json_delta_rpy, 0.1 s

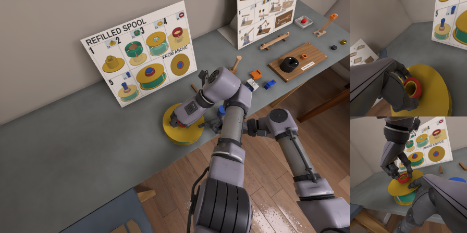R 555 141 58, -58 61 -54, 74 67 -3, 72, tips 15 -12 123, 26 106 124, 5 43 74, -11 40 66, -27 38 60. L 607 256 81, 0 1 -100, 56 -83 0, 52, tips 15 -13 124, 23 -79 125, 5 -81 125, -12 -43 56, -28 -40 51. Base. Camera 369 246 646, 39 7 -92, 16 -99 -1

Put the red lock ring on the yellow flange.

{"left": {"position": {"x": 0.4, "y": 0.0, "z": -0.2}, "rotation": {"roll": -0.2, "pitch": 0.0, "yaw": -6.1}, "grip": 0.39}}
